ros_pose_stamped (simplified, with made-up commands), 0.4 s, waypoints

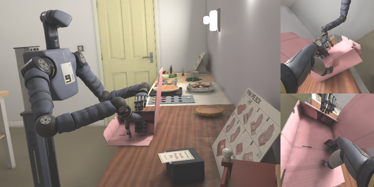R 501 -134 829, 0 13 -99, 42 90 12, 41, tips 15 19 124, 21 75 125, 4 74 125, -12 75 122, -28 76 110. L 479 116 874, 2 -58 -82, -2 81 -58, 45, tips 15 -17 124, 22 -77 126, 4 -77 126, -12 -78 122, -27 -80 109. Base. Camera 798 -1355 1298, -20 96 -21, 98 19 -7
right_pose: {position: {x: 0.5009, y: -0.1337, z: 0.8289}, orientation: {x: -0.213, y: -0.975, z: -0.064, w: 0.015}}
right_gripper: {position: 0.0407}
right_thumb: {thumb_x: 0.0152, thumb_y: 0.0187, thumb_z: 0.1241}
right_index: {index_x: 0.0207, index_y: 0.0746, index_z: 0.1252}
right_middle: {middle_x: 0.0036, middle_y: 0.0743, middle_z: 0.1250}
right_ring: {ring_x: -0.0123, ring_y: 0.0750, ring_z: 0.1215}
right_little: {little_x: -0.0280, little_y: 0.0764, little_z: 0.1096}
left_pose: {position: {x: 0.4794, y: 0.1163, z: 0.8738}, orientation: {x: -0.012, y: 0.953, z: -0.304, w: 0.006}}
left_gripper: {position: 0.0454}
left_thumb: {thumb_x: 0.0149, thumb_y: -0.0166, thumb_z: 0.1239}
left_index: {index_x: 0.0215, index_y: -0.0769, index_z: 0.1258}
left_middle: {middle_x: 0.0037, middle_y: -0.0770, middle_z: 0.1256}
left_ring: {ring_x: -0.0125, ring_y: -0.0779, ring_z: 0.1217}
left_little: {little_x: -0.0272, little_y: -0.0799, little_z: 0.1092}
base: {forward: 0.0000, left: 0.0000, turn_left: 0.000}

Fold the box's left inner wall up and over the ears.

right_pose: {position: {x: 0.5093, y: -0.0663, z: 0.8277}, orientation: {x: -0.260, y: -0.961, z: -0.087, w: -0.043}}
right_gripper: {position: 0.0410}
right_thumb: {thumb_x: 0.0151, thumb_y: 0.0191, thumb_z: 0.1240}
right_index: {index_x: 0.0206, index_y: 0.0749, index_z: 0.1257}
right_middle: {middle_x: 0.0046, middle_y: 0.0743, middle_z: 0.1250}
right_ring: {ring_x: -0.0121, ring_y: 0.0745, ring_z: 0.1217}
right_little: {little_x: -0.0279, little_y: 0.0765, little_z: 0.1096}
left_pose: {position: {x: 0.4792, y: 0.1173, z: 0.8703}, orientation: {x: -0.014, y: 0.954, z: -0.301, w: 0.004}}
left_gripper: {position: 0.0436}
left_thumb: {thumb_x: 0.0150, thumb_y: -0.0165, thumb_z: 0.1239}
left_index: {index_x: 0.0215, index_y: -0.0772, index_z: 0.1251}
left_middle: {middle_x: 0.0039, middle_y: -0.0737, middle_z: 0.1254}
left_ring: {ring_x: -0.0125, ring_y: -0.0781, ring_z: 0.1218}
left_little: {little_x: -0.0273, little_y: -0.0800, little_z: 0.1092}
